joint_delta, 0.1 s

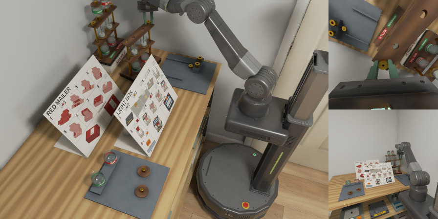R joints 16 61 22 0 97 44, 730 -266 276, -1 0 -100, 87 49 -1, 25. Torso joints 534. Base. Camera 162 1042 1165, 22 -61 -76, -94 -34 0

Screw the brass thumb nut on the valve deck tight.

R499500501497499790491 B500500500
